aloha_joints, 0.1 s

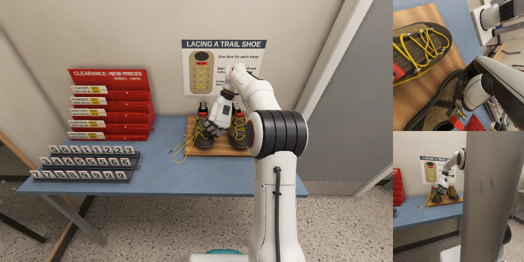R joints 0 32 66 -20 121 122, 669 100 80, 35 48 -81, -91 -4 -42, 0, tips 25 57 154, 27 74 157, 9 61 101, -14 57 90, -30 56 81. Torso joints 309. Base. Camera 28 158 587, 78 1 -63, 2 -100 0
[-0.001, 0.562, 1.155, -0.351, 2.105, 2.121, 0.00, 0.025, 0.057, 0.154, 0.027, 0.074, 0.157, 0.009, 0.061, 0.101, -0.014, 0.057, 0.090, -0.030, 0.056, 0.081, 0.309, 0.000, 0.000, 0.000]

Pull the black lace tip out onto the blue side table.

[-0.017, 0.556, 1.153, -0.392, 2.093, 2.150, 0.00, 0.025, 0.060, 0.152, 0.027, 0.071, 0.155, 0.009, 0.061, 0.096, -0.014, 0.058, 0.086, -0.029, 0.057, 0.078, 0.310, 0.000, 0.000, 0.000]
